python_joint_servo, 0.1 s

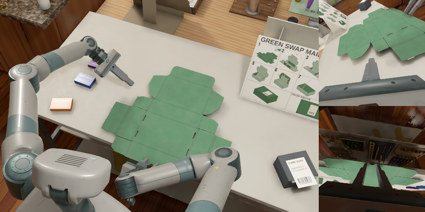R joints 71 1 -113 132 22 -113 121, 436 62 13, 71 10 -70, -14 99 0, 36. L joints 78 51 -95 59 142 -66 70, 718 349 57, 12 -74 -66, -97 5 -24, 0. Torso joints 671. Base. Camera -70 -306 1299, 49 31 -82, 52 -85 -1
right.servo_j([1.237, 0.021, -1.978, 2.307, 0.388, -1.977, 2.113])
right.gripper.move(0.036)
left.servo_j([1.361, 0.893, -1.652, 1.031, 2.483, -1.157, 1.228])
left.gripper.move(0.000)
torso.move(0.671)
base.move(0.000, 0.000, 0.000)

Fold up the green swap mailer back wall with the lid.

right.servo_j([1.235, 0.026, -1.981, 2.299, 0.391, -1.961, 2.107])
left.servo_j([1.155, 0.930, -1.415, 1.069, 2.548, -1.018, 1.437])
